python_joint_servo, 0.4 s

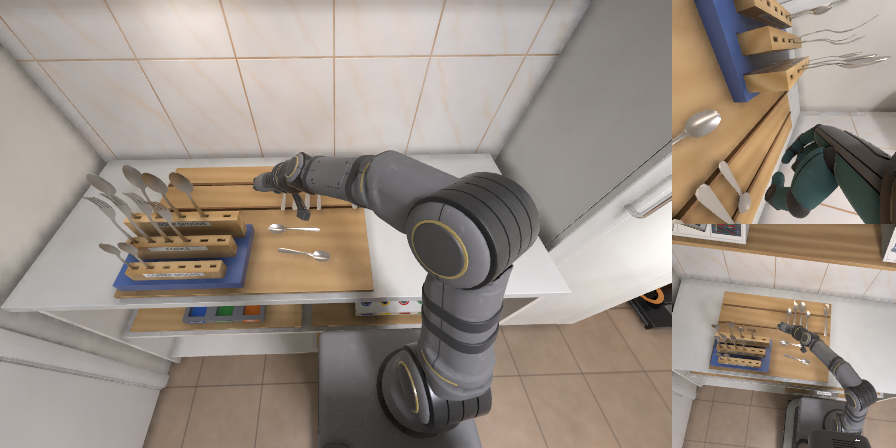R joints -9 15 25 109 42 9 -105, 497 296 111, 62 -4 -78, 11 99 3, 7, tips 15 25 90, 15 53 92, 5 37 62. Torso joints 451. Base. Head -2 53. Camera 13 157 595, 60 -2 -80, -3 -100 0
arm.servo_j([-0.160, 0.255, 0.435, 1.897, 0.726, 0.153, -1.825])
arm.gripper.move(0.007)
arm.move_thumb(0.015, 0.025, 0.090)
arm.move_index(0.015, 0.053, 0.092)
arm.move_middle(0.005, 0.037, 0.062)
torso.move(0.451)
base.move(0.000, 0.000, 0.000)
head.move(-0.034, 0.927)

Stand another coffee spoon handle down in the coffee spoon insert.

arm.servo_j([-0.044, 0.578, 0.294, 1.472, 0.638, 0.705, -1.773])
